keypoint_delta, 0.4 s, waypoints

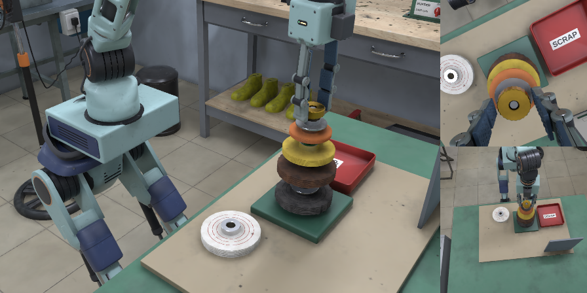R 161 380 759, 1 100 0, 74 0 67, 51. Base. Camera 630, 0 53 85, 100 0 0

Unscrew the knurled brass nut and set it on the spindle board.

R499500498482500543518500460 B500500500
